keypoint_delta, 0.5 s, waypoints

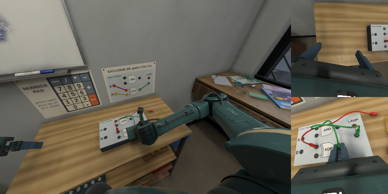R -57 444 333, -30 71 63, 91 2 41, 11. L -429 328 167, -7 87 49, 99 0 13, 110. Base. Camera 1289, 0 58 81, 100 0 0

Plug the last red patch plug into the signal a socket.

R503492494490500496510501505 L500500499 B500500500
